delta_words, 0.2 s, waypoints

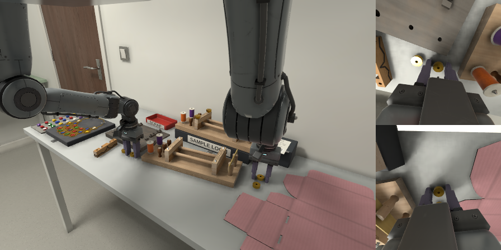R 264 488 620, 0 100 0, 91 0 -42, 35. L -230 488 770, 0 100 0, 91 0 -43, 36. Base. Camera 503, 0 42 91, 100 -1 0

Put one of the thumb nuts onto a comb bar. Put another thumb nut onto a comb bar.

R up 1 tipaway 0 close 35 L up 1 tipaway 0 close 36 B500499500
